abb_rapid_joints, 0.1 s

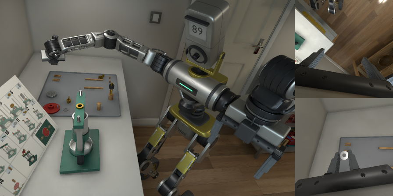R joints 113 63 -124 61 -119 95 103, 429 -669 173, -23 -68 -69, -95 32 0, 23. L joints -22 140 40 72 132 -108 17, 415 342 400, 0 0 -100, 0 100 0, 110. Torso joints 318. Base. Camera 813 385 739, -62 -53 -57, -72 67 17
T_ROB_R: MoveAbsJ [113.5,62.8,-123.8,60.9,-119.4,95.0,103.3], vmax, fine, tool0;
T_ROB_R: g_MoveTo 23.3;
T_ROB_L: MoveAbsJ [-22.2,139.9,40.4,71.8,132.5,-108.4,16.6], vmax, fine, tool0;
T_ROB_L: g_MoveTo 110.0;
Set_torso [318.4];
Set_base [0.0,0.0,0.0];

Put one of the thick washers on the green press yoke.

T_ROB_R: MoveAbsJ [118.0,62.5,-122.5,72.5,-119.9,101.6,105.5], vmax, fine, tool0;
T_ROB_R: g_MoveTo 19.5;
T_ROB_L: MoveAbsJ [-22.2,139.9,40.5,71.7,132.5,-108.5,16.5], vmax, fine, tool0;
Set_base [0.2,0.0,0.0];
